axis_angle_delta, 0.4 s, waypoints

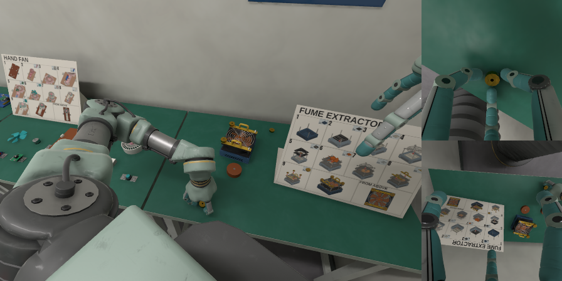R 448 -56 433, 0 0 -100, 0 100 0, 142, tips 0 -82 147, 71 41 147, -71 41 147. L 307 258 21, 0 0 -100, 99 13 0, 34, tips 0 25 147, 22 -13 146, -21 -12 147. Base. Head 38 46. Camera 89 51 645, 54 43 -72, 62 -79 0

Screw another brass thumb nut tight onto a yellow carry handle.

right rotation: 0.62 0.78 0.06 0.1
left position: 0.1 0.0 -0.2; rotation: -0.30 -0.95 0.03 0.1; gripper: 2.0; thumb: 0.0 -0.6 0.0; index: -0.9 0.5 0.1; middle: 0.5 0.3 0.0
base: 0.0 0.0 0.0
